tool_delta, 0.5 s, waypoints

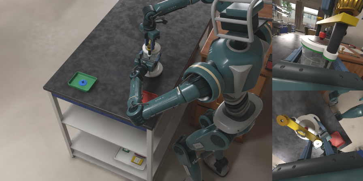R 42 1162 1316, 1 100 0, 60 -1 -80, 36. L 56 1267 1373, 41 -1 91, 91 0 -41, 89. Base. Camera 1415, -2 76 65, 100 3 0

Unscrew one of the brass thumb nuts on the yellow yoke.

R500500500500500500480 L500500499500500500491 B500500500
